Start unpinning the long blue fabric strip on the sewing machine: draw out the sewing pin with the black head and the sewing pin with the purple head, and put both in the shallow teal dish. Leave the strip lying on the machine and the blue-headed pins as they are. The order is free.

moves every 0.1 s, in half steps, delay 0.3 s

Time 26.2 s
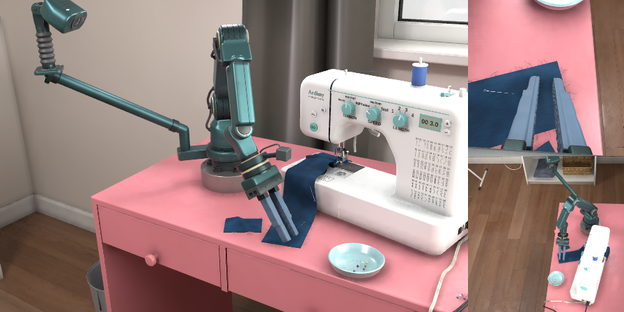C522 R525644500542584465435500424016

R508384457466500495500
R509370453460500494500
R509360455456500493500
R508360461455500491500
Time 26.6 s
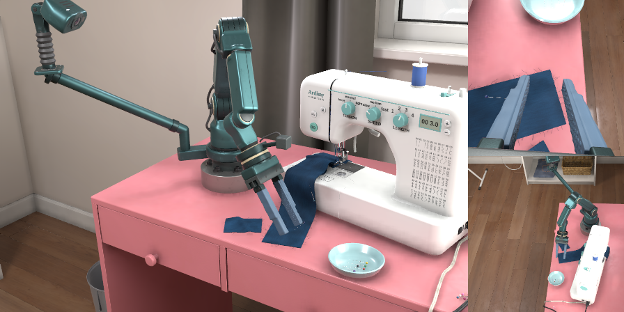C522 R525634497543580459435495424040

R504370470459500492500
R503390478465500493500
R502426488
R501460494
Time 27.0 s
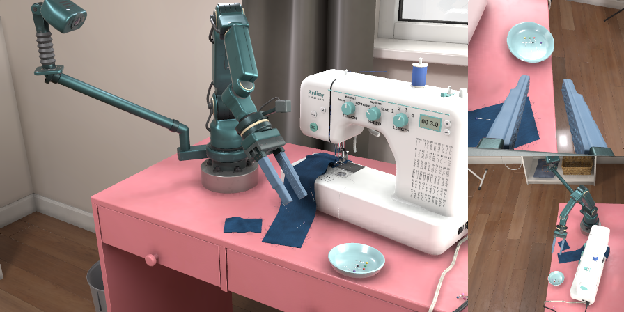C522 R527613490545567442435480427040

R500484498494500499500
hold
hold
hold
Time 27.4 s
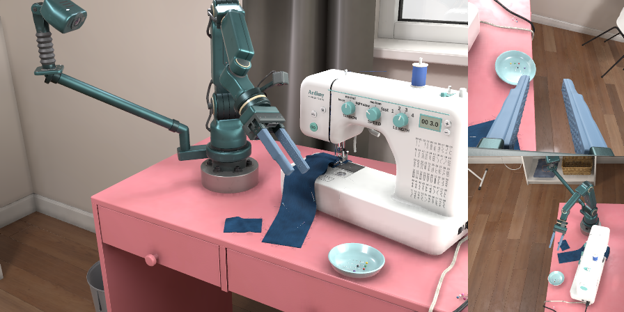C522 R527601488547559434434473430040

R500500500
hold
hold
hold
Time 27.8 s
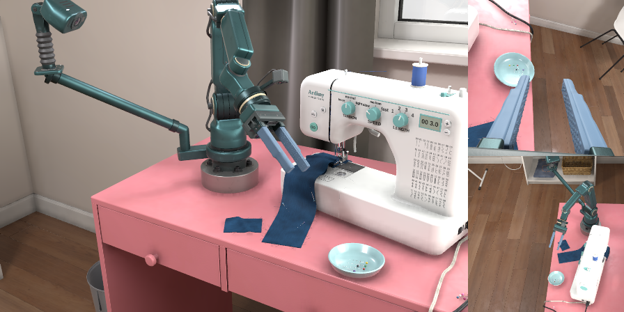C522 R527601488547558433434472430040

hold
hold
hold
hold
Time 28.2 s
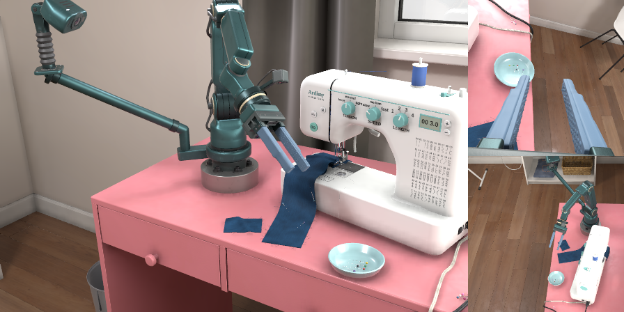C522 R527601488547558433434472430040

hold
hold
hold
hold
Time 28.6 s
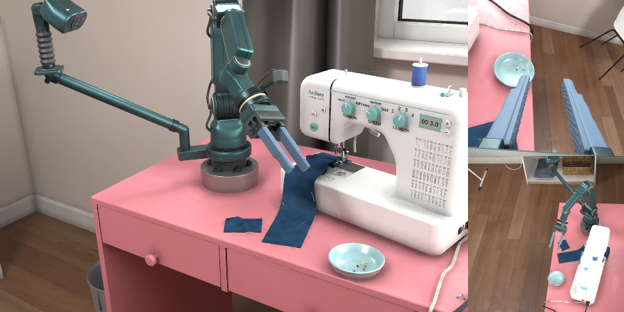C522 R527601488547558433434472430040

done
